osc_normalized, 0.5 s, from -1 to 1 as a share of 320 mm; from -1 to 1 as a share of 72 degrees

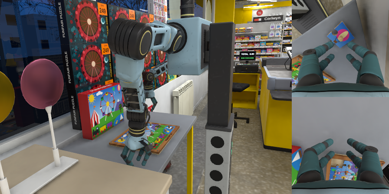R 379 -249 79, 0 1 -100, -98 -19 0, 32, tips 18 -24 131, 19 24 131, -19 24 131, -19 -24 131. L 168 345 55, 12 -6 -99, 48 88 0, 32, tips 18 24 131, 19 -24 131, -19 -24 131, -19 24 131. Base. Camera -210 1012 518, 42 -87 -25, -90 -42 -5

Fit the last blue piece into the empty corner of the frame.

[0.000, 0.000, 0.000, 0.000, 0.000, 0.000, 0.42, 0.000, 0.000, 0.000, 0.000, 0.000, 0.000, 0.000, 0.000, 0.000, 0.000, 0.000, 0.000, 0.000, 0.000, 0.000, 0.000, 0.000, 0.000, 0.44, 0.000, -0.007, 0.001, 0.000, 0.003, 0.000, 0.000, 0.003, 0.000, 0.000, -0.005, 0.000, 0.000, 0.000, 0.000]
